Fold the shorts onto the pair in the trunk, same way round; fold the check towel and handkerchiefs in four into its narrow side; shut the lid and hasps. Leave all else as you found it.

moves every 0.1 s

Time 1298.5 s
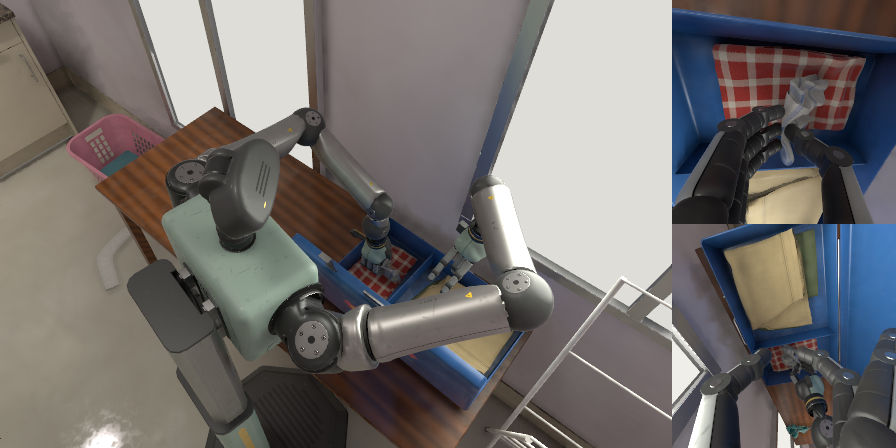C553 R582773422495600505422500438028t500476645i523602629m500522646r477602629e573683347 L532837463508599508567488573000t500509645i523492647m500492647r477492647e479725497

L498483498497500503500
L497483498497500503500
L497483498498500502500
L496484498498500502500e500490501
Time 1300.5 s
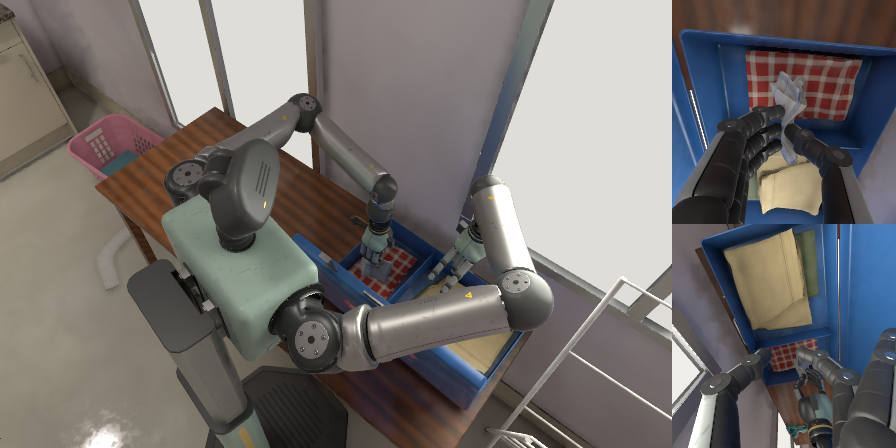C553 R582773422495600505422500438028t500476645i523602629m500522646r477602629e573683347 L529822460500600501568499574000t500509645i523492647m500492647r477492647e477716499

hold
hold
hold
hold
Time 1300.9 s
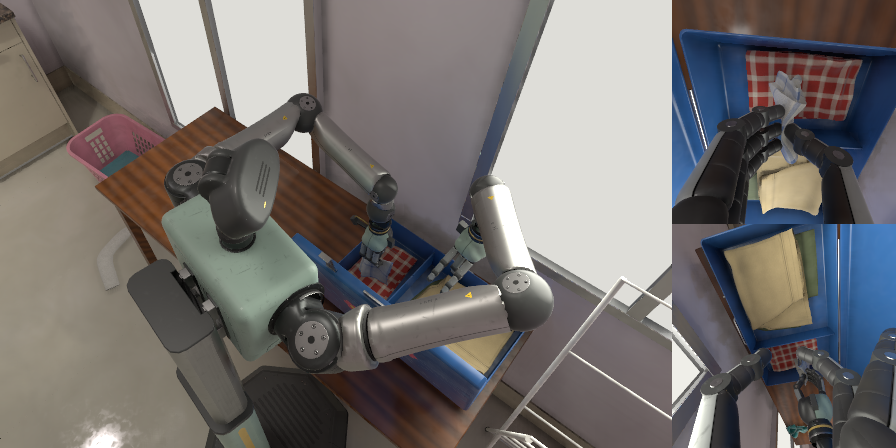C553 R582773422495600505422500438028t500476645i523602629m500522646r477602629e573683347 L529822460500600501568499574000t500509645i523492647m500492647r477492647e477716499

hold
hold
hold
hold
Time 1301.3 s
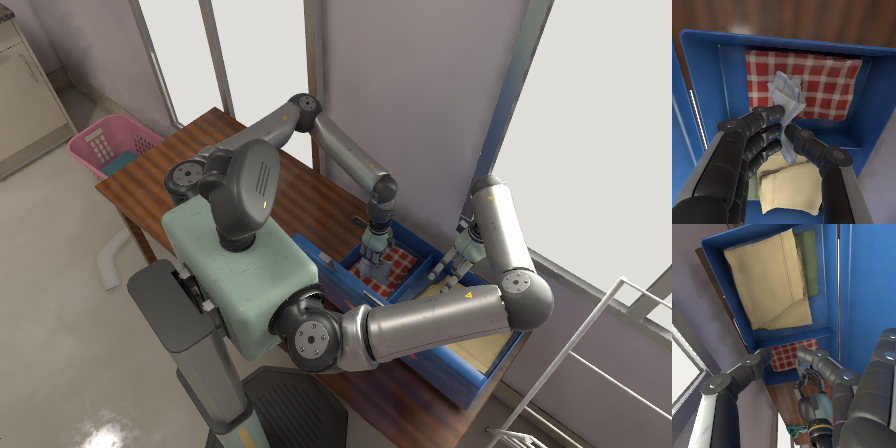C553 R582773422495600505422500438028t500476645i523602629m500522646r477602629e573683347 L529822460500600501568499574000t500509645i523492647m500492647r477492647e477716499

hold
hold
hold
hold
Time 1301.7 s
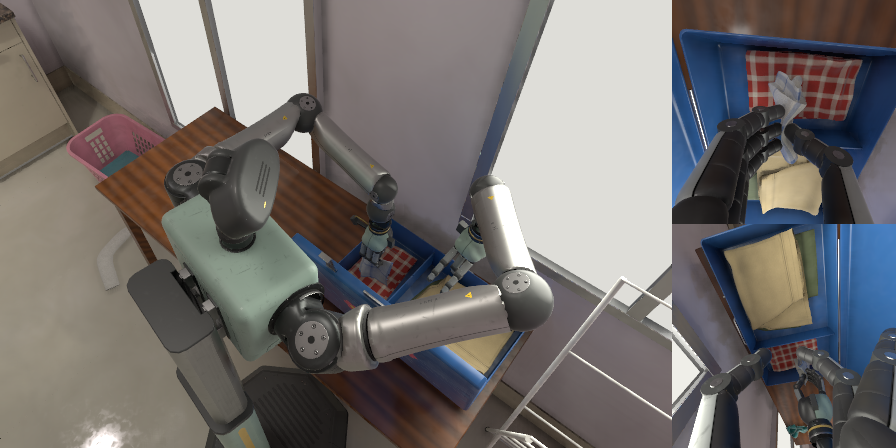C553 R582773422495600505422500438028t500476645i523602629m500522646r477602629e573683347 L529822460500600501568499574000t500509645i523492647m500492647r477492647e477716499

hold
hold
hold
hold
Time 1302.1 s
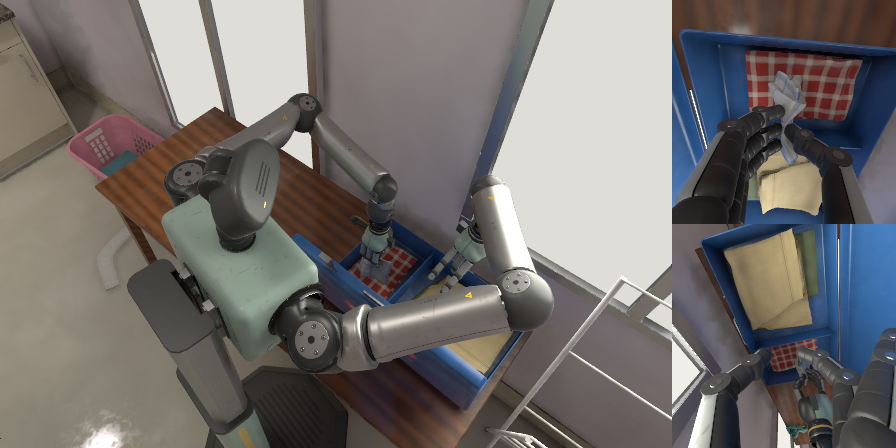C553 R582773422495600505422500438028t500476645i523602629m500522646r477602629e573683347 L529822460500600501568499574000t500509645i523492647m500492647r477492647e477716499

hold
hold
hold
L497500498
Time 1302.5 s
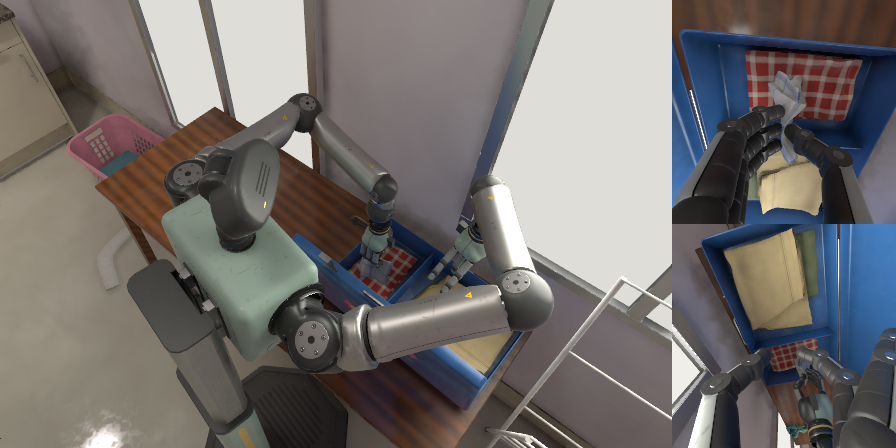C553 R582773422495600505422500438028t500476645i523602629m500522646r477602629e573683347 L529822460501600501568499574000t500509645i523492647m500492647r477492647e477716499

L495500495
L494501493499500500500
L493503492
L492504492
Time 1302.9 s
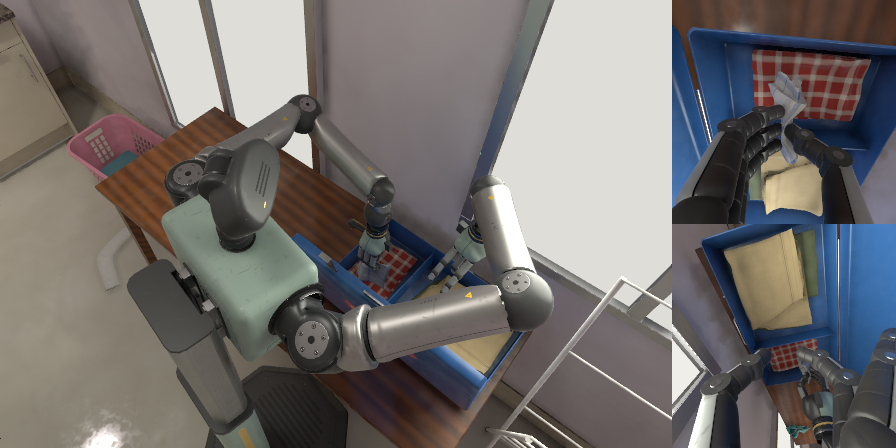C553 R582773422495600505422500438028t500476645i523602629m500522646r477602629e573683347 L527823457500600500568500574000t500509645i523492647m500492647r477492647e477717500

L491505491
L493506492
L494508494
L497509498
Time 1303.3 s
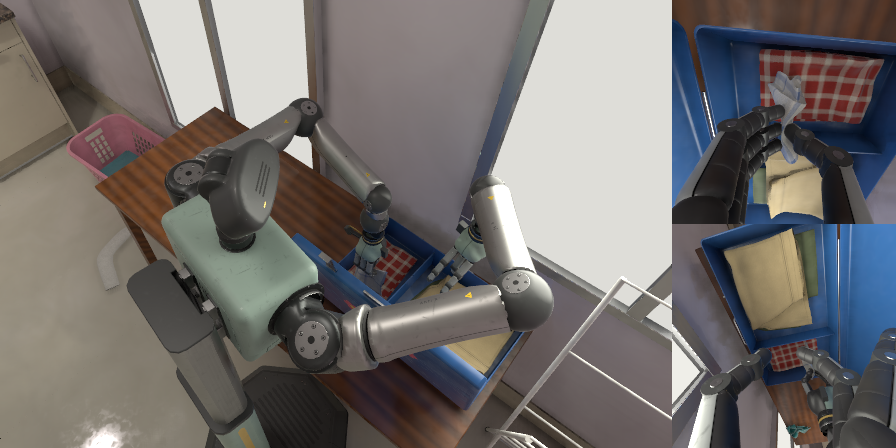C553 R582773422495600506422500438028t500476645i523602629m500522646r477602629e573683347 L525826454500600500568500574000t500509645i523492647m500492647r477492647e478719499

L500509502
L503510505
L506510508
L507510509
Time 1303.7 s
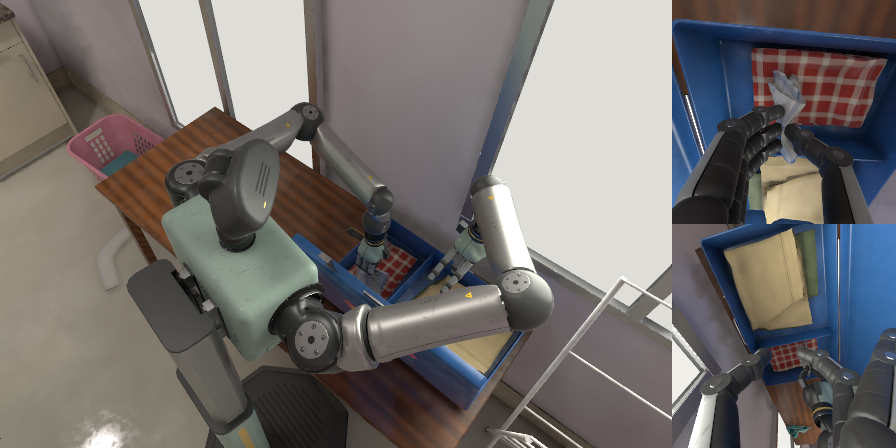C553 R582773422495600505422500438028t500476645i523602629m500522646r477602629e573683347 L527831456500600500568500574000t500509645i523492647m500492647r477492647e478722498

L508511510
L507510510
L507509509
L507509508
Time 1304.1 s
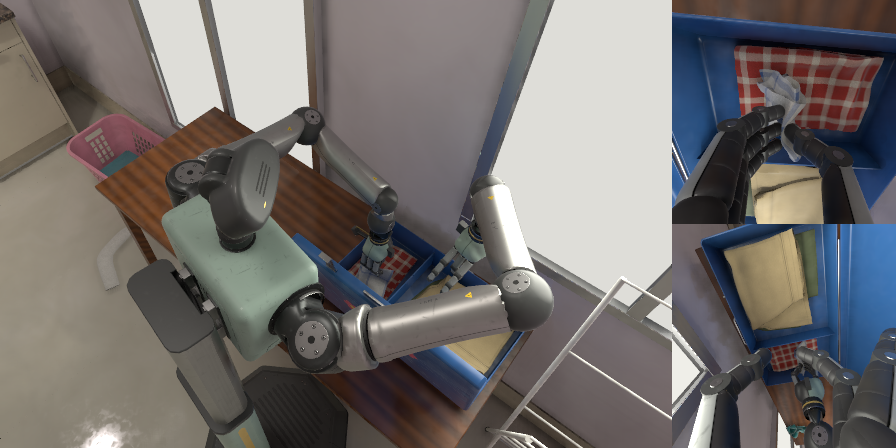C553 R582773422495600505422500438028t500476645i523602629m500522646r477602629e573683347 L531836461500600500568500574000t500509645i523492647m500492647r477492647e479725497

L506510508
L506509509
L506509509
L507509509
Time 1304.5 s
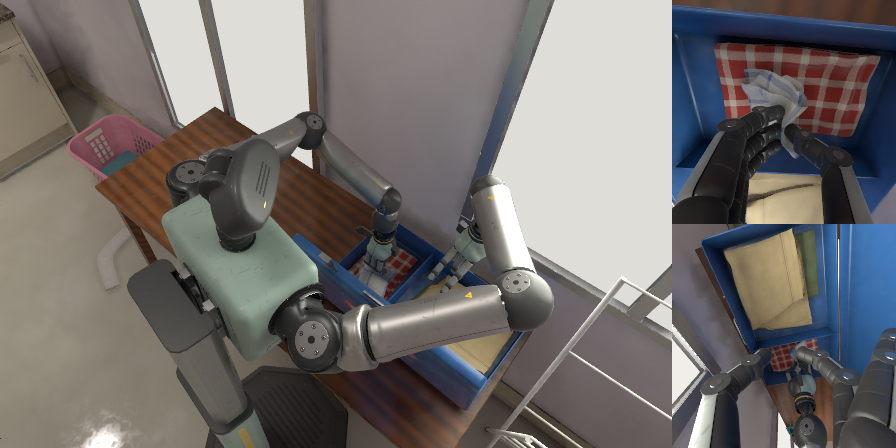C553 R582773422495600505422500438028t500476645i523602629m500522646r477602629e573683347 L534840464500600500568500574000t500509645i523492647m500492647r477492647e480727496

L507508509
L507508509
L507508509
L507508509
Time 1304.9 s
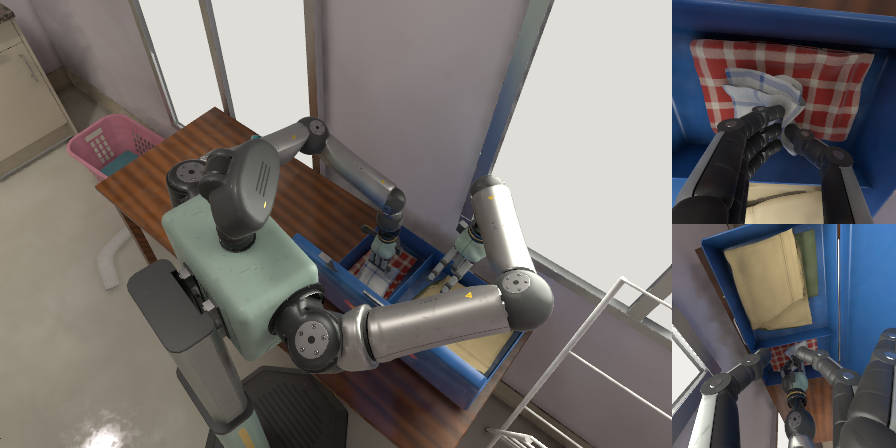C553 R582773422495600505422500438028t500476645i523602629m500522646r477602629e573683347 L538844468500600500568500574000t500509645i523492647m500492647r477492647e481730494

L507508509
L506508509
L506508509
L507507510
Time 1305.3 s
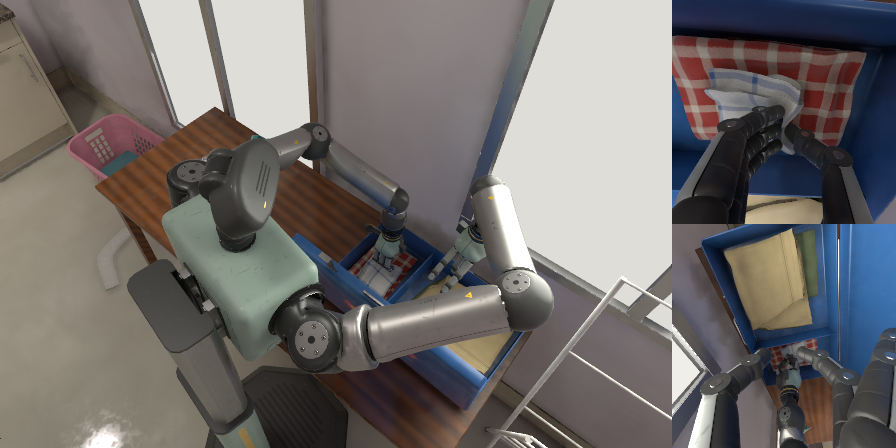C553 R582773422495600505422500438028t500476645i523602629m500522646r477602629e573683347 L542848473500600500568500574000t500509645i523492647m500492647r477492647e483733492

L508507510
L508507509
L507506509
L506505509
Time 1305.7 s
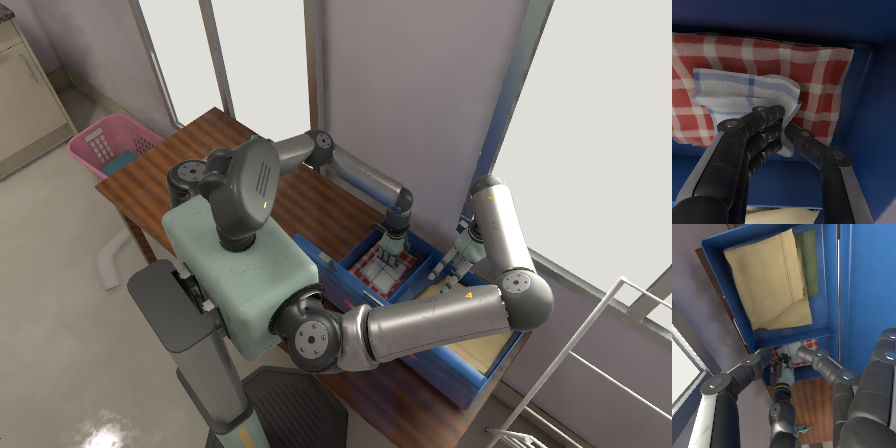C553 R582773422495600506422500438028t500476645i523602629m500522646r477602629e573683347 L546852477500600500568500574000t500509645i523492647m500492647r477492647e485736488

L506504508
L505503507
L504502506
L502501504
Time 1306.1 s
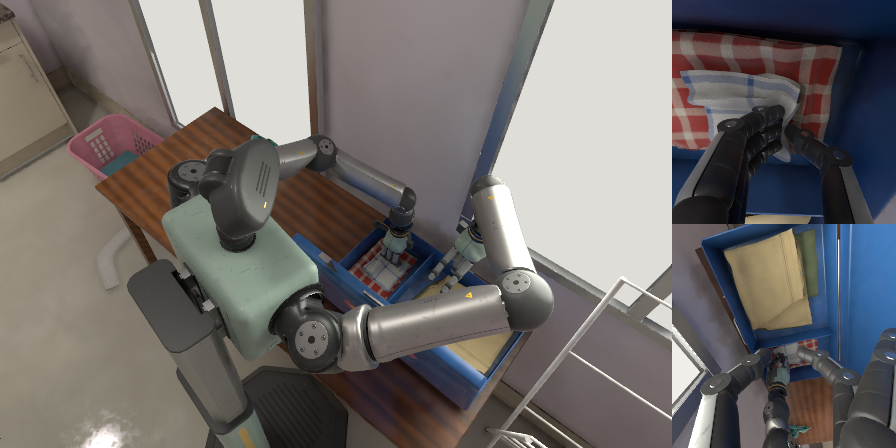C553 R582773422495600505422500438028t500476645i523602629m500522646r477602629e573683347 L548853479500600499568500574000t500509645i523492647m500492647r477492647e487738485

L501500503
hold
hold
hold
hold
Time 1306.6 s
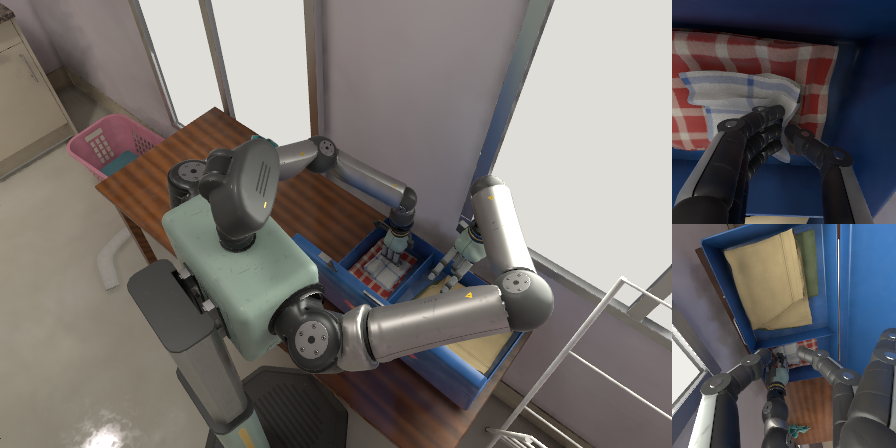C553 R582773422495600506422500438028t500476645i523602629m500522646r477602629e573683347 L549854480500600500568500574000t500509645i523492647m500492647r477492647e487738485

L500501503
L501502505500499501500
L501503505
L501502504
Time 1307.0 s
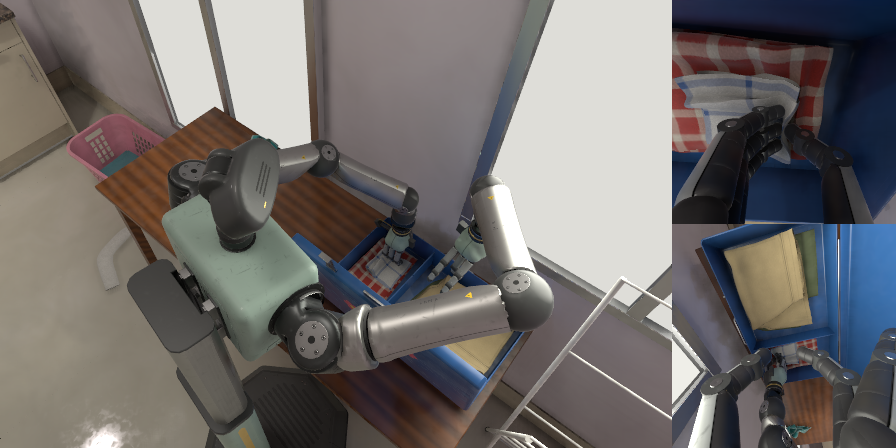C553 R582773422495600506422500438028t500476645i523602629m500522646r477602629e573683347 L550855482499600500567501574000t500510645i523492647m500492647r477492647e488739482

L500501503
hold
hold
hold
L499498500501500499500t500504500i500497499m500497499r500497500
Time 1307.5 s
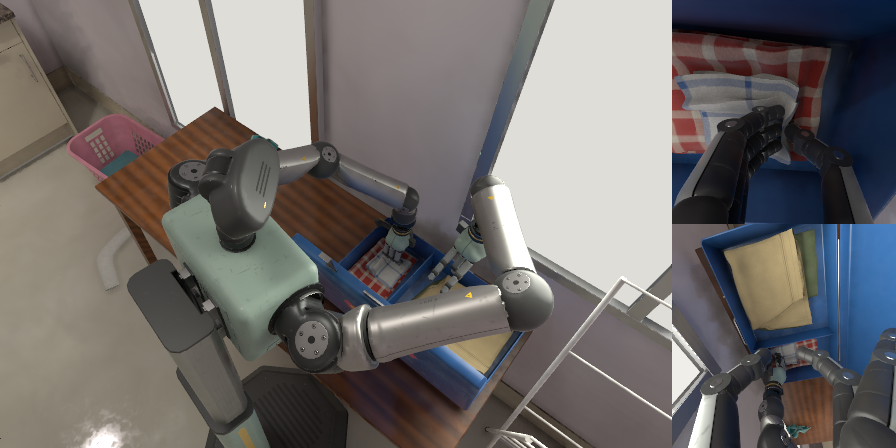C553 R582773422495600506422500438028t500476645i523602629m500522646r477602629e573683347 L550855482499600500567501574000t500510645i523492647m500492647r477492647e488740481

L499498501501501499500t500508500i500494499m500492499r500493500
Lt500513500i500490500m500487499r500490500
Lt500513500i500489500m500487500r500488500
L499498500t500511500i500489500m500490500r500489500
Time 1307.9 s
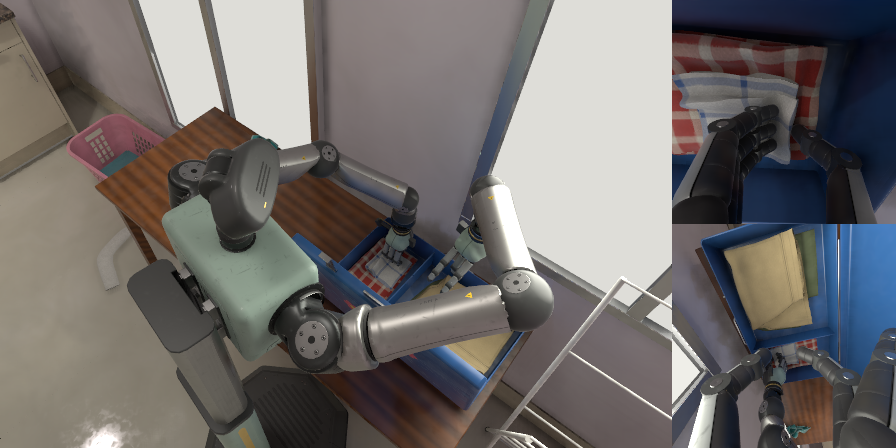C553 R582773422495600506422500438028t500476645i523602629m500522646r477602629e573683347 L550855483500600500568500574020t500519645i523483647m500482646r477484647e488740482

Lt500506500
L499498500
L498498500
L498498501
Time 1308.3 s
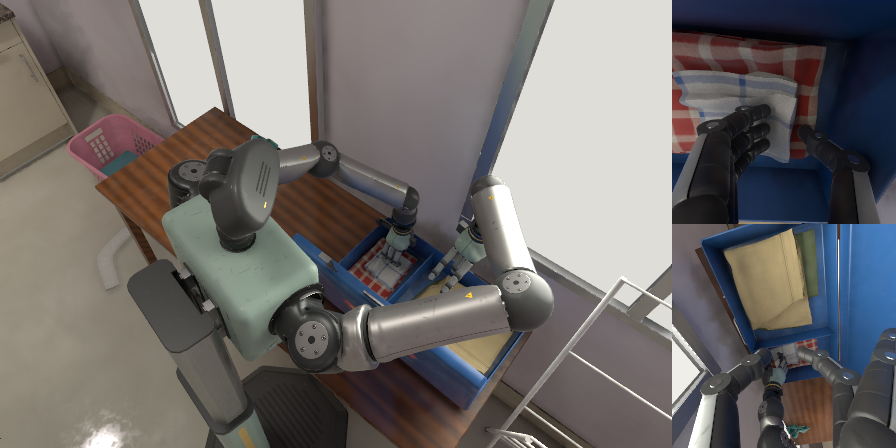C553 R582773422495600506422500438028t500476645i523602629m500522646r477602629e573683347 L551855483500600500568500574031t500525645i523477646m500476646r477477647e488739482

L499498501
hold
L499498500
hold
hold
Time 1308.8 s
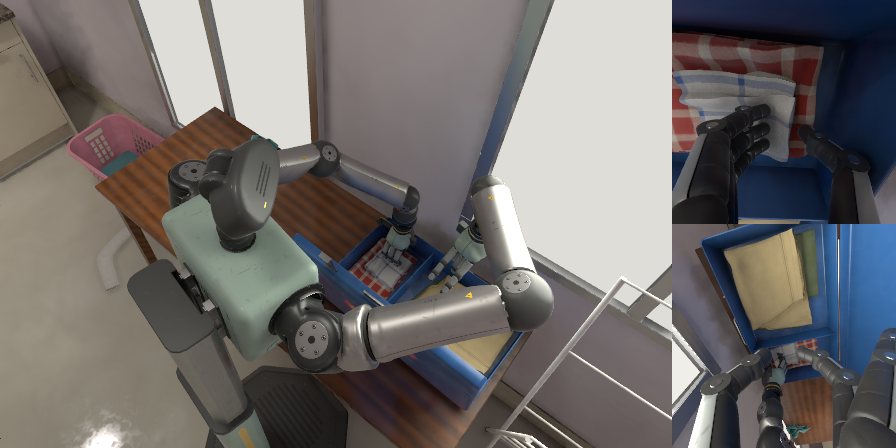C553 R582773422495600506422500438028t500476645i523602629m500522646r477602629e573683347 L551854483500600500568500574032t500525645i523476646m500476646r477476647e489739482

hold
L498495500
L498490500
L498485500
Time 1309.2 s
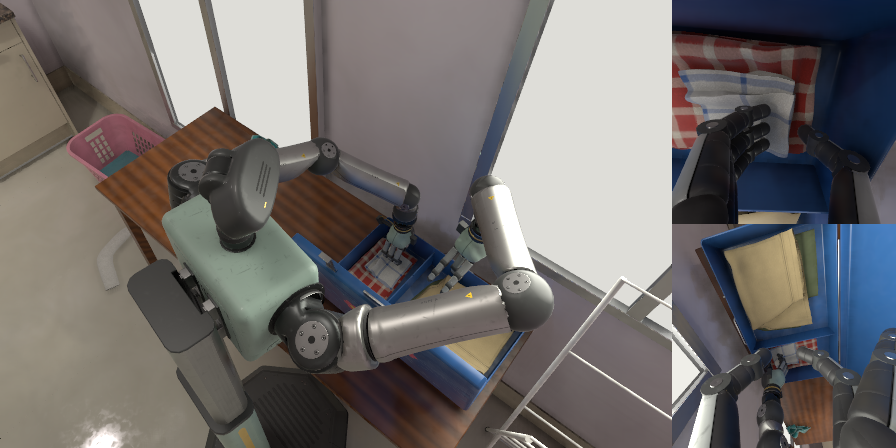C553 R582773422495600506422500438028t500476645i523602629m500522646r477602629e573683347 L551851483500600500568500573032t500525645i523476646m500476646r477476647e488738483

L497481500e500485506
L497476500
L497472499
L496472499
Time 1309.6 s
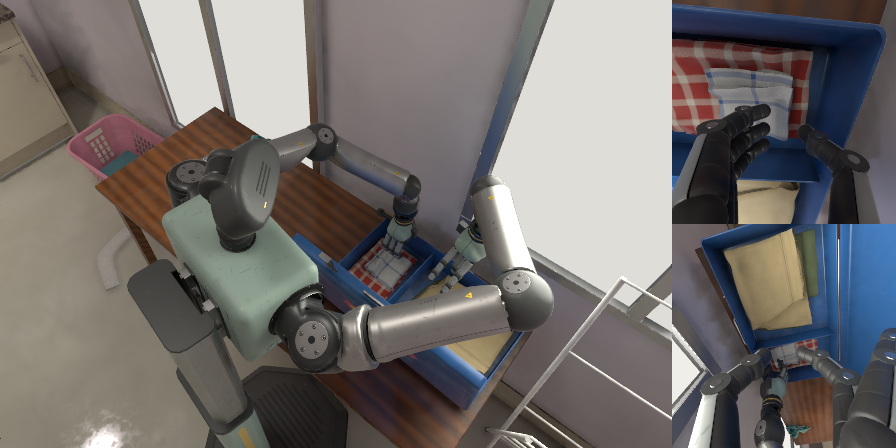C553 R582773422495600506422500438028t500476645i523602629m500522646r477602629e573683347 L551842483500600501568499574032t500525645i523476646m500476646r477476647e487730487

L494472499
L492472499
L490472499
L488473500
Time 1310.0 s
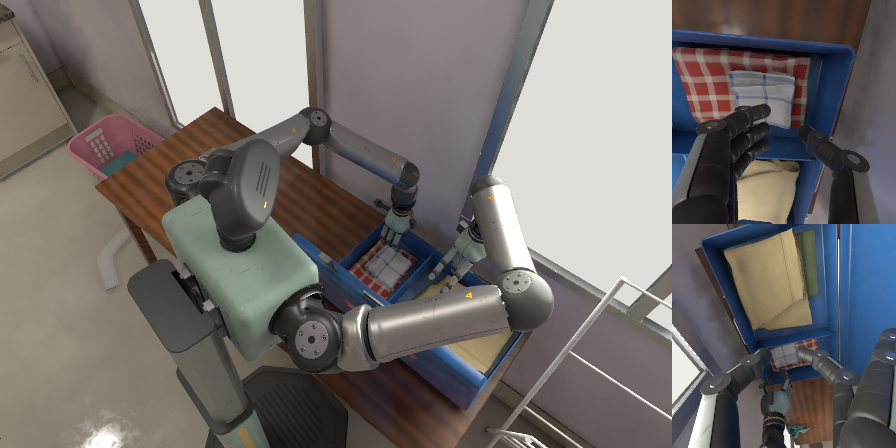C553 R582773422495600506422500438028t500476645i523602629m500522646r477602629e573683347 L547829483501600501568499574032t500525645i523476646m500476646r477476647e483721493

L487474500
L487477499
L489481499
L491486500
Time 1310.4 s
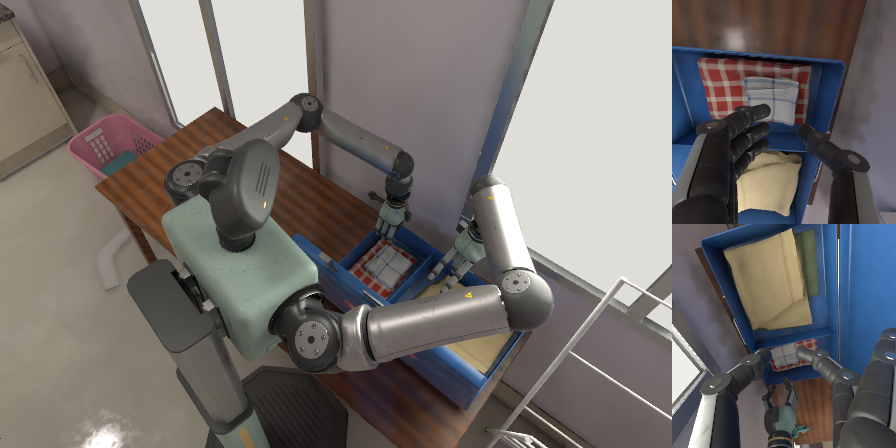C553 R582773422495600506422500438028t500476645i523602629m500522646r477602629e573683347 L543820482500600501568499574032t500525645i523476646m500476646r477476647e479715498

L493490500
L495495500
hold
hold
hold
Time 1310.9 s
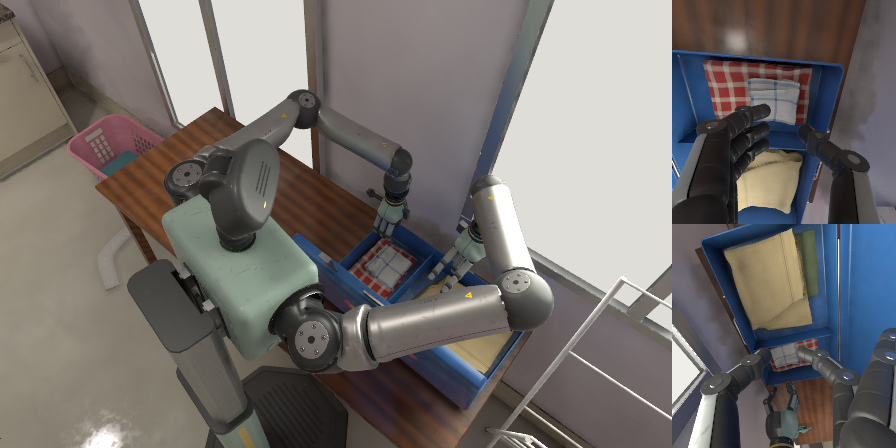C553 R582773422495600505422500438028t500476645i523602629m500522646r477602629e573683347 L542818483500600500568500574032t500525645i523476646m500476646r477476647e477713500

B500502500
B499506501
B498512502
L497499501 B497519503
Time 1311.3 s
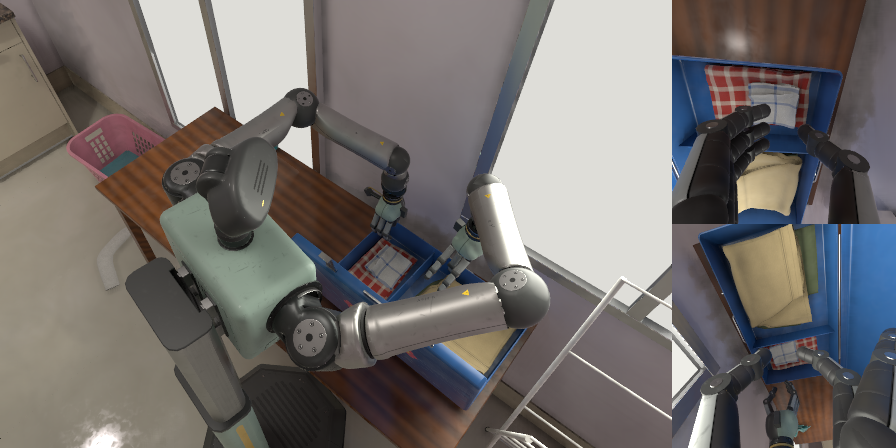C553 R579774425495600506422500437028t500476645i523602629m500522646r477602629e571683350 L539818485500600501567500574032t500525645i523476646m500476646r477476647e475713502

B496526504
B494532505
B493538506
B493543506
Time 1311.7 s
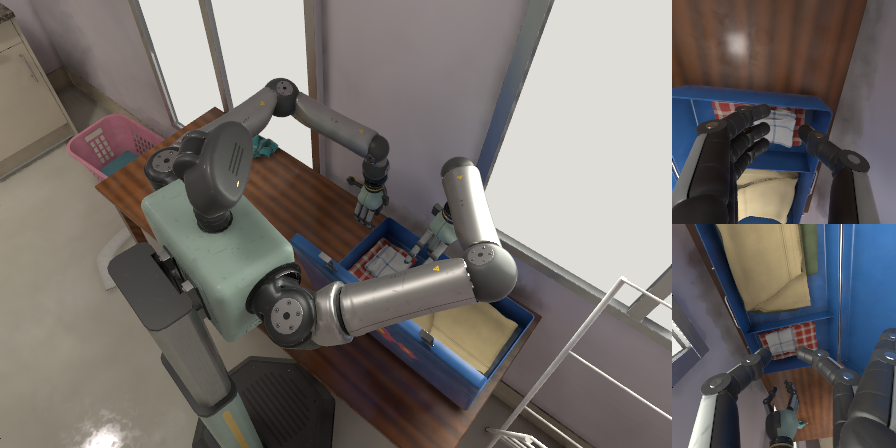C553 R566773438495600505423500436028t500476645i523602629m500522646r477602629e561683361 L525818497500600500566500575032t500525645i523476646m500476646r477476647e462713511

B492548507
B491552508
B490557509
B490560510
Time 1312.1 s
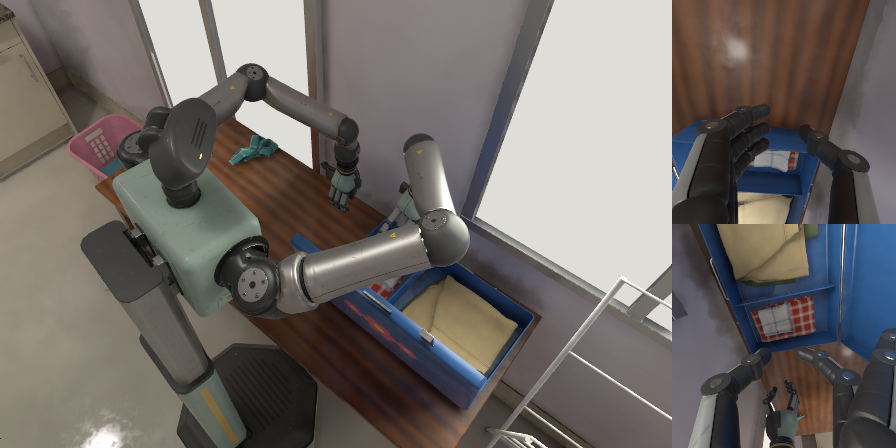C553 R550773454495600505424500434028t500476645i523602629m500522646r477602629e544683379 L507818512500600501564500576032t500525645i523476646m500476646r477476647e442713527

B489563510
B489567510
B489569510
B488569511
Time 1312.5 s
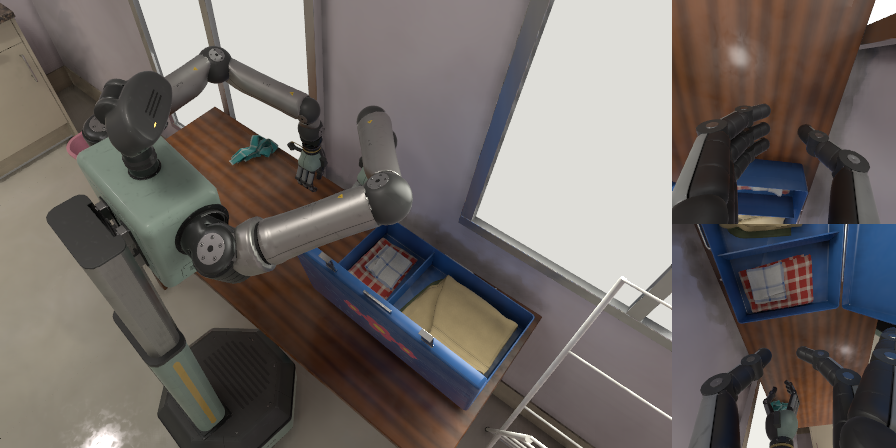C553 R525773477495600505427500432028t500476645i523602629m500522646r477602629e521683401 L480818534500600500562500578032t500525645i523476646m500476646r477476647e415713546

B488570511
B488571511
B488570511
B488568511
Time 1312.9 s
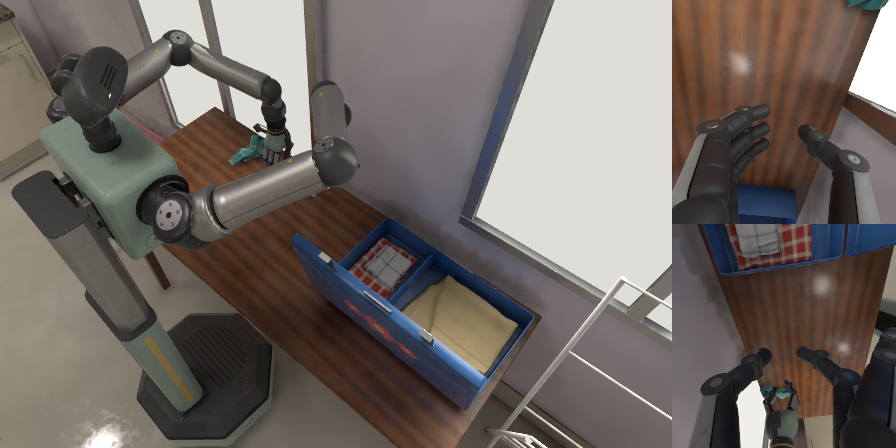C553 R497773500495600505429500430028t500476645i523602629m500522646r477602629e497683424 L451818555500600500559500580032t500525645i523476646m500476646r477476647e385713566

B488568510
B489564510
B490561510
B490557509
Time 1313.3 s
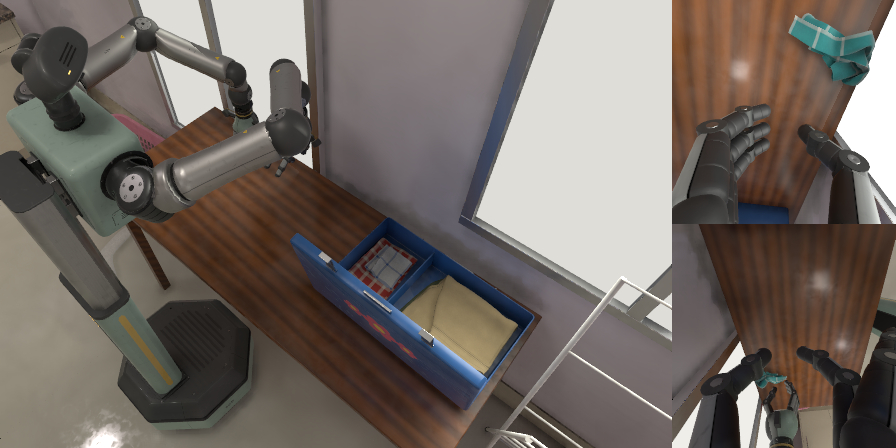C553 R471773521495600505431500427028t500476645i523602629m500522646r477602629e473683445 L423818575500600500557500582032t500525645i523476646m500476646r477476647e357713583

B490555508
B491550508
B493545507
B494539506
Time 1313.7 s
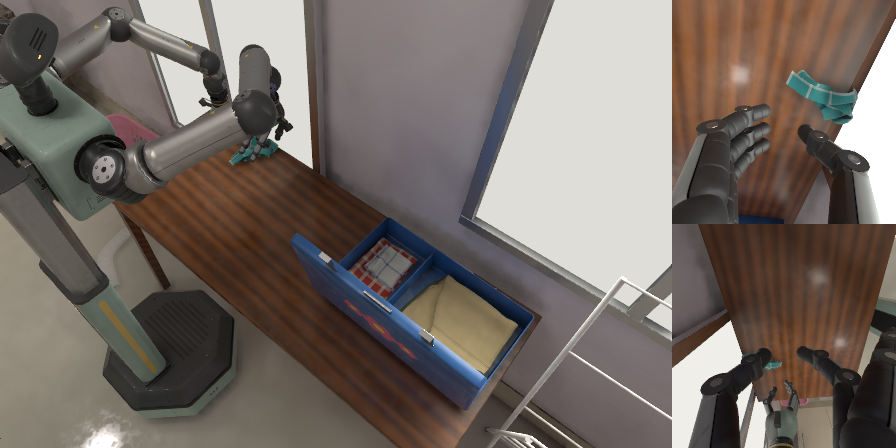C553 R448773538495600505433500426028t500476645i523602629m500522646r477602629e454683461 L399818591500600500555500584032t500525645i523476646m500476646r477476647e335713595

B494534505
B495528504
B497522503
B498515502
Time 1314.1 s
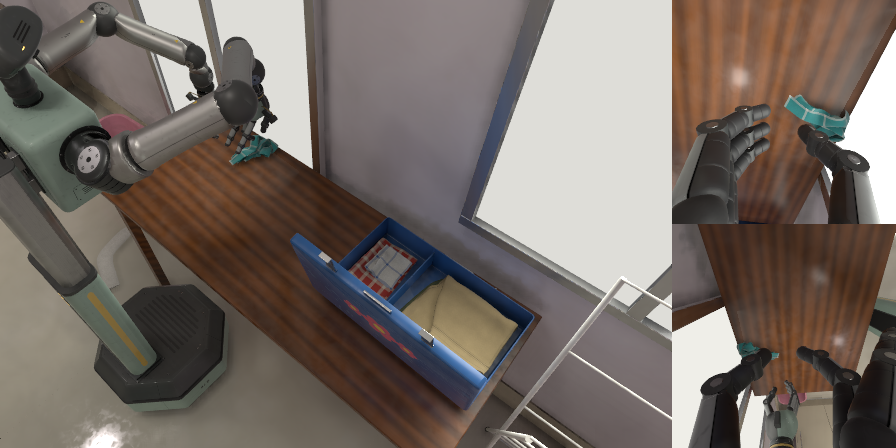C553 R437773546495600504434500425028t500476645i523602629m500522646r477602629e443683470 L388818598500600500554500584032t500525645i523476646m500476646r477476647e322713603

B499508502
hold
hold
hold
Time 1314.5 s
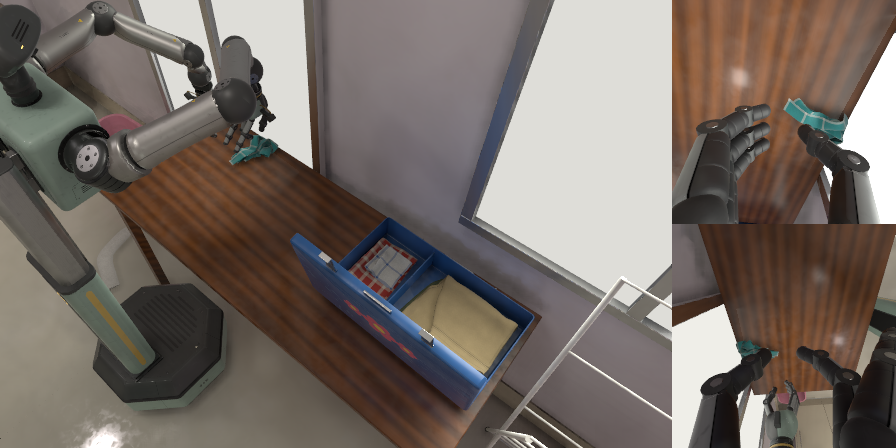C553 R437773547495600504434500425028t500476645i523602629m500522646r477602629e442683471 L387818599500600500553500585032t500525645i523476646m500476646r477476647e320713604

hold
hold
hold
hold
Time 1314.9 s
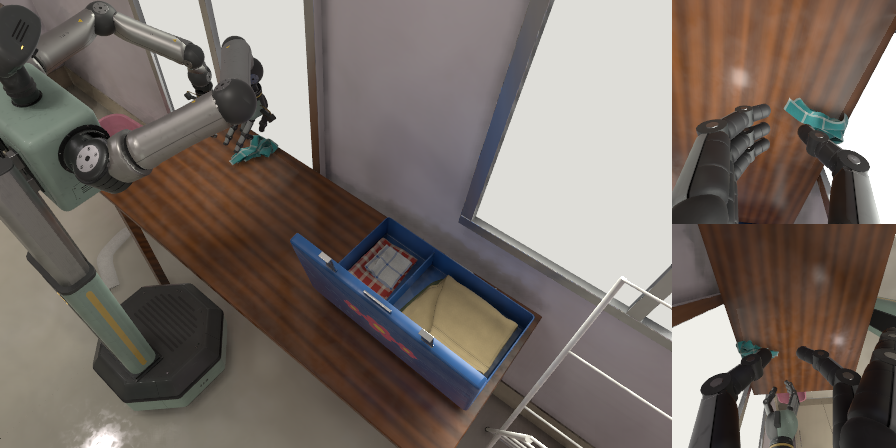C553 R437773547494600505434500425028t500476645i523602629m500522646r477602629e442683471 L387818598500600500553500585032t500525645i523476646m500476646r477476647e320713604

hold
hold
Lt500502501i500498501m500499501r500498501
Lt500512504i500481504m500489504r500483503
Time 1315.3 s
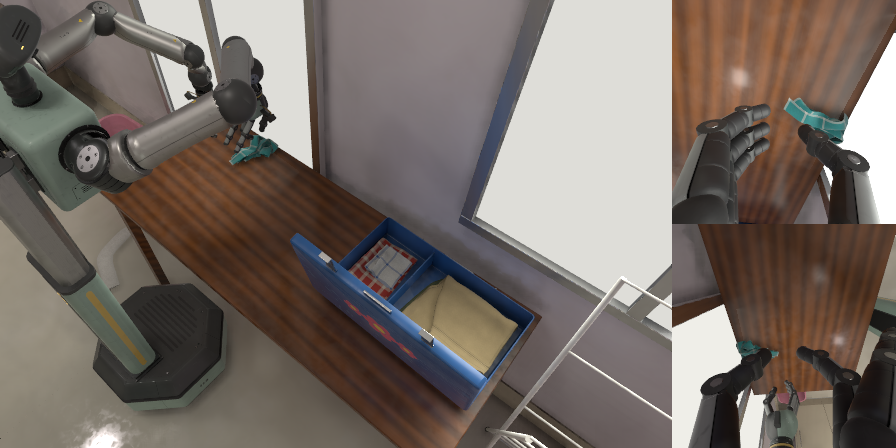C553 R437773547494600505434500425028t500476645i523602629m500522646r477602629e442683471 L387818598500600500553500585033t500526645i523475647m500475647r477475647e320713604

Lt500529505i500455501m500471504r500454500
Lt500542501i500440492m500460501r500440492
Lt500540497i500447485m500461496r500446485
Lt500526496i500462481r500461481
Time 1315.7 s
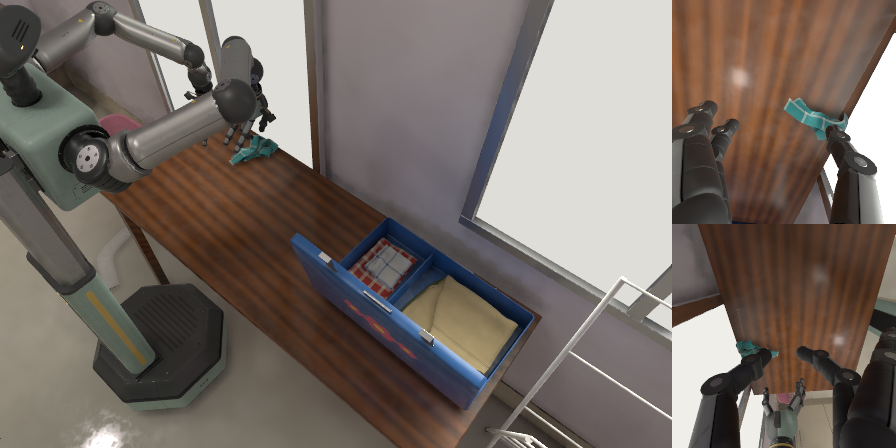C553 R437773547494600505434500425028t500476645i523602629m500522646r477602629e442683471 L387818598500600500553500585113t500565648i523414641m500434649r477414641e320713604

Lt500515496m500487497r500481488
Lt500509497i500488491r500488491
Lt500505498i500495496
Lt500500499i500497498m500504500
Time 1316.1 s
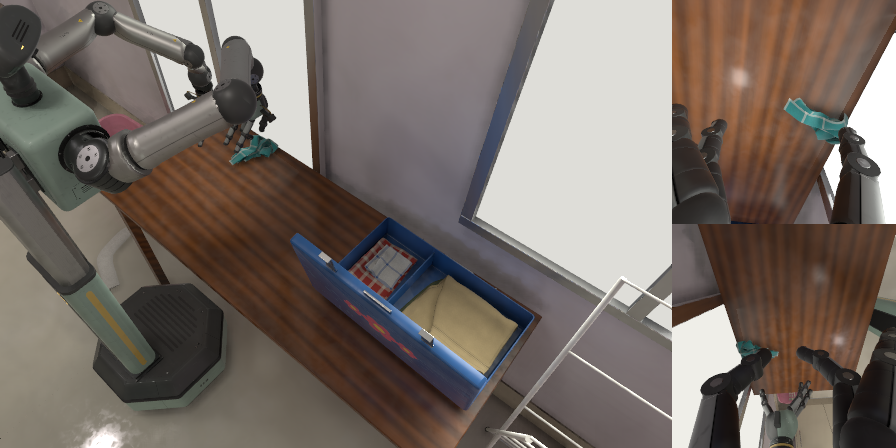C553 R437773547494600505434500425028t500476645i523602629m500522646r477602629e442683471 L387818598500600500553500585126t500575645i523399630m500426647r477398630e320713604

L499501500500501500500t500494500m500507500
L500503500500502500500t500491500m500510500
L500504499500503500500t500489500m500510500
L500505499500503499500t500490499m500511499
